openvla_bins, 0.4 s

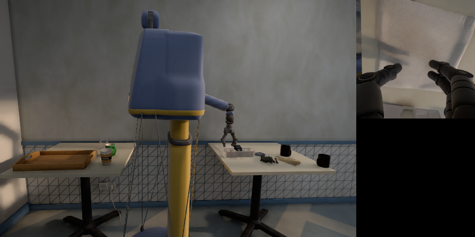R 492 255 1929, 1 99 15, 97 -4 23, 65, tips 0 -46 177, 15 42 178, -15 42 178. Camera 566, 2 -99 -15

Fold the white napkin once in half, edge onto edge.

111 125 100 130 58 115 74 128 136 127 128 123 127 128 123 127
